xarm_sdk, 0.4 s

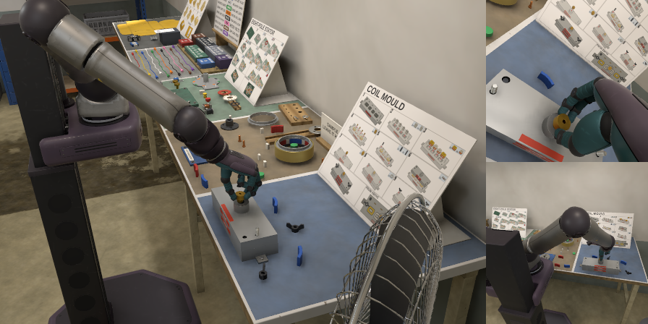R 334 -377 99, -2 2 -100, 100 0 -2, 16, tips 15 31 124, 24 64 125, 6 60 124, -10 43 56, -22 42 51. Base. Camera 46 -1335 706, 26 85 -46, 95 -32 -4
arm.set_servo_cartesian([334.2, -377.1, 98.9, -179.1, -1.1, 90.1])
arm.set_gripper_position(139)
arm.move_thumb(15.4, 31.5, 124.1)
arm.move_index(23.7, 63.9, 125.4)
arm.move_middle(6.4, 60.5, 123.9)
arm.move_ring(-9.9, 42.6, 56.1)
arm.move_little(-21.8, 41.9, 50.8)
base.move(0.0, 0.0, 0.0)

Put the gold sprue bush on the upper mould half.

arm.set_servo_cartesian([331.9, -376.9, 95.8, -182.6, -1.3, 90.2])
arm.set_gripper_position(10)
arm.move_thumb(16.3, 48.0, 118.3)
arm.move_index(23.4, 57.4, 123.8)
arm.move_middle(5.9, 51.7, 120.1)
arm.move_ring(-10.0, 42.8, 56.0)
arm.move_little(-21.4, 41.5, 51.3)
